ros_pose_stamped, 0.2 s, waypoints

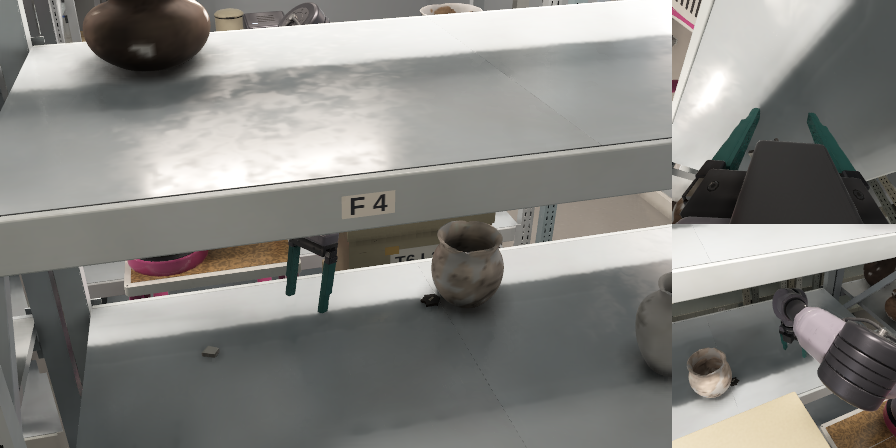R 588 156 58, 13 -18 -98, 82 58 0, 70. Camera 1658 -17 830, -85 18 -50, 22 98 -2
pose: {position: {x: 0.5876, y: 0.1559, z: 0.0584}, orientation: {x: 0.456, y: 0.883, z: -0.049, w: 0.098}}
gripper: {position: 0.0702}

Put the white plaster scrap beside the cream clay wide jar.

pose: {position: {x: 0.5975, y: 0.1027, z: 0.0588}, orientation: {x: 0.396, y: 0.903, z: -0.066, w: 0.151}}
